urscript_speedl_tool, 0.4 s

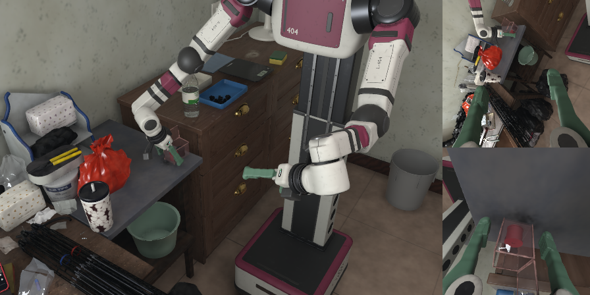R -197 917 1240, 25 92 30, -76 0 65, 84. L 102 659 788, -52 56 64, 81 56 18, 100. Camera 944, -1 58 81, 100 1 0

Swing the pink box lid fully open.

speedl(in_tool([0.065, 0.000, -0.153, 0.00, 0.00, 0.00]), a=5) # right
rq_move(1) # right
speedl(in_tool([0.000, 0.000, 0.000, 0.00, 0.00, 0.00]), a=5) # left
rq_move(0) # left
